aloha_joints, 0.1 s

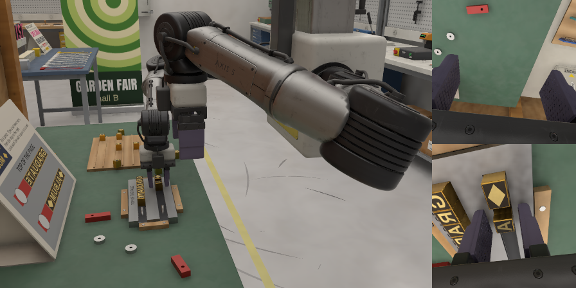R joints 83 36 -104 119 76 -77 -4, 410 -114 38, 0 0 -100, -100 0 0, 33. L joints 107 70 -82 125 109 -106 58, 380 330 310, 0 0 -100, 0 100 0, 94. Torso joints 329. Base. Camera 464 1016 551, -18 -92 -34, -98 19 0
[1.863, 1.227, -1.438, 2.178, 1.894, -1.844, 1.004, 1.00, 1.450, 0.621, -1.817, 2.082, 1.329, -1.345, -0.074, 0.35, 0.329, 0.000, 0.000, 0.000]

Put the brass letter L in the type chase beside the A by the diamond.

[1.863, 1.226, -1.438, 2.178, 1.894, -1.844, 1.004, 1.00, 1.453, 0.622, -1.814, 2.084, 1.334, -1.348, -0.075, 0.35, 0.329, 0.000, 0.000, 0.000]
